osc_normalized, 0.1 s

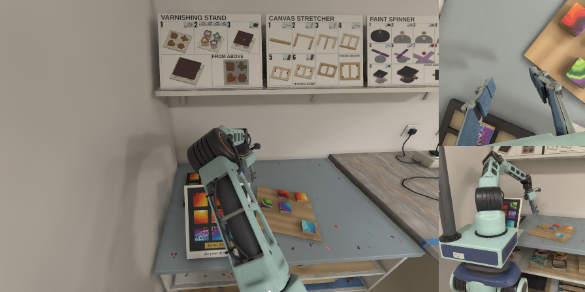R 684 -90 979, 18 -26 -95, -82 -57 0, 68. Base. Camera 9 127 1585, 85 -8 -52, -9 -100 0

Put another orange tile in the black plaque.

[-0.060, -0.151, 0.003, 0.003, 0.004, -0.128, 0.02, 0.000, 0.000, 0.000]
